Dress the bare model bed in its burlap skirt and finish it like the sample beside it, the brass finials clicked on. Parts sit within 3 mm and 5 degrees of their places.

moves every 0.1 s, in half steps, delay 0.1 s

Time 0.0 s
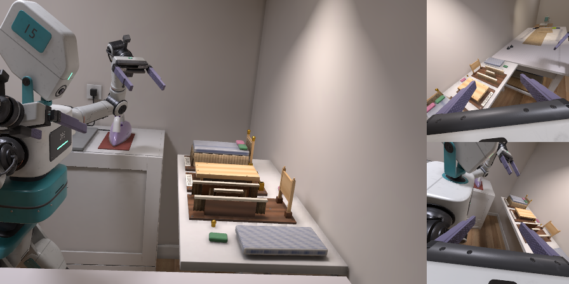C516 R405576501530542586594473481128e369619424 L445556604560544433426499433128e395592686

hold
R500496500 L500496500
R500486500e500486500 L500486500e500486500
R500472500e500472500 L500472500e498472500
R500460500e500460500 L500460500e502462500
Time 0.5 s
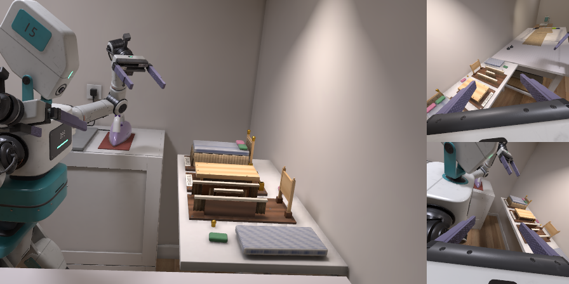C516 R405573501530542586594473480128e369617424 L445554604560544433426499433128e396590686

R500452500e500450498 L500452500e505454497
R500452500e498452498 L500452500e504454497
R500456500e500456498 L500454500e502456500
R500460500e500462500 L500460500e500460500
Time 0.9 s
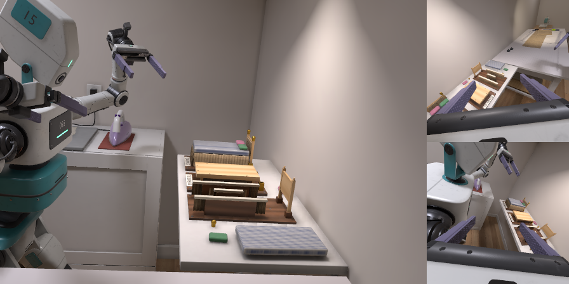C516 R405563501530542586594473480128e368607424 L445544604560544434426499433128e396581685

R500458500e500460500 L500460500e500460500
R500458500e500460500 L500460500e500458500
R500462500e500462500 L500460500e498460500
R500466500e500466500 L500466500e498464500
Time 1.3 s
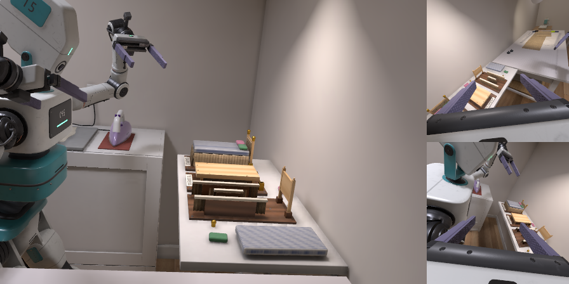C516 R405554501530542586594473480128e368597424 L445535604560544434426499433128e397571685

R500466500e500468500 L500466500e500466500
R500464500e500466502 L500464500e500464500
R500462500e500462502 L500460500e500460500
R500464500e502464502 L500464500e496462503
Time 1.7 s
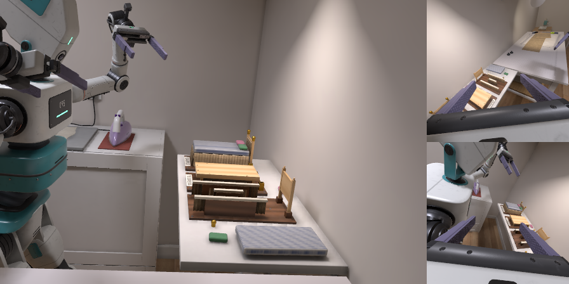C516 R405546501530542586594473480128e368590424 L445527604560544433426499433128e396563685

R500474500e503474504 L500474500e491470506
R500486500 L500486500e495486505
hold
hold
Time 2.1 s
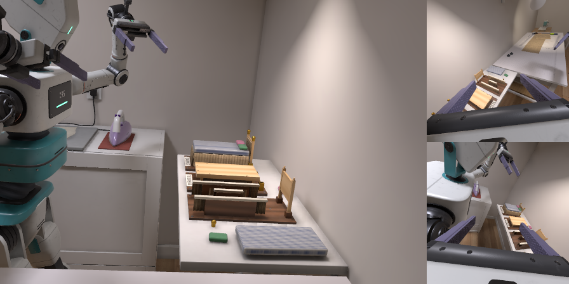C516 R405541501530542586594473481128e369584424 L444522604560544433426499433128e395557686

hold
hold
hold
B506500506
B518500520
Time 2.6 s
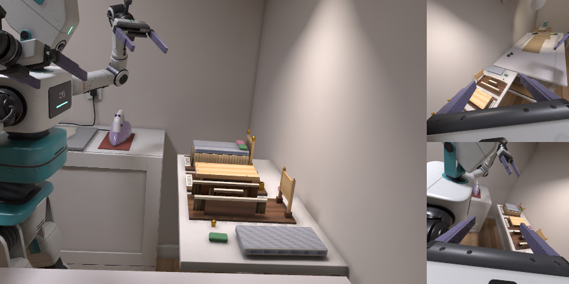C516 R405541501529542586594473481128e369584424 L445522604560544433426499433128e395557686

L504502501 B533501536
R509502505 B546502550
B554503558
L502500504 B555503559
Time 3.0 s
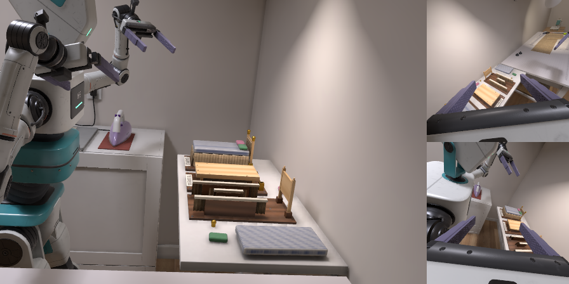C516 R427541510519542589596473492128e395584428 L454522617568544441435500424128e395557691

B550503554
B540502544
B526501529
L494498496 B511500511
